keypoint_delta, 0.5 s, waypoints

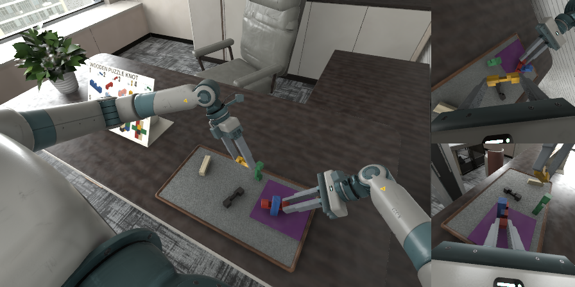R 179 697 385, -76 63 12, 16 0 99, 21. L 49 613 507, 40 85 -34, 44 -51 -74, 87. Base. Camera 746, -5 72 70, 100 8 0

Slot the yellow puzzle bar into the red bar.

R499500500503503509500503490 L527517405540465518652397548 B500501500
